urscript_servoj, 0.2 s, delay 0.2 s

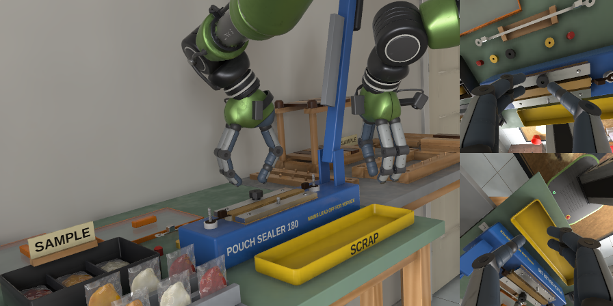R joints -30 -23 104 -38 -64 -108, 333 -146 103, 0 0 -100, -87 49 0, 35, tips 0 -27 146, 12 25 146, -12 25 146. L joints -21 14 68 35 -84 85, 496 12 109, 4 9 -100, -36 -93 -10, 35, tips 0 27 145, 12 -25 146, -12 -25 146. Torso joints 830. Base. Camera -113 570 292, 75 -64 -17, -66 -75 -9
servoj([-0.5272, -0.4026, 1.8168, -0.6692, -1.1173, -1.8872]) # right
rq_move(185) # right
set_thumb([0.000, -0.027, 0.146]) # right
set_index([0.012, 0.025, 0.146]) # right
set_middle([-0.012, 0.025, 0.146]) # right
servoj([-0.3606, 0.2424, 1.1945, 0.6032, -1.4593, 1.4874]) # left
rq_move(185) # left
set_thumb([0.000, 0.027, 0.145]) # left
set_index([0.012, -0.025, 0.146]) # left
set_middle([-0.012, -0.025, 0.146]) # left
set_torso([0.830])
set_base([0.000, 0.000, 0.0000])

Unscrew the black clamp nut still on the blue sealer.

set_thumb([0.000, -0.026, 0.146]) # right
servoj([-0.3807, 0.2732, 1.0709, 0.6080, -1.4414, 1.3567]) # left
rq_move(186) # left
set_middle([-0.012, -0.026, 0.146]) # left
set_base([0.000, 0.000, 0.0004])
